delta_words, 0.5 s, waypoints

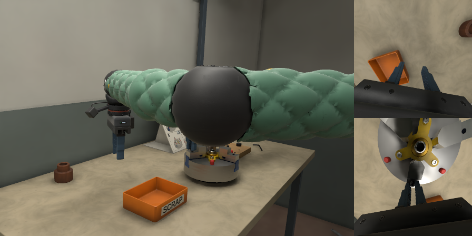R 69 324 1032, 1 100 0, 75 0 -66, 12. L -167 300 861, -1 100 0, -41 0 91, 46. Base. Camera 451, 1 21 98, 100 -5 0

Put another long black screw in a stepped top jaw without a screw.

R left 1 away 4 cw 62 close 12 L right 0 B500500500
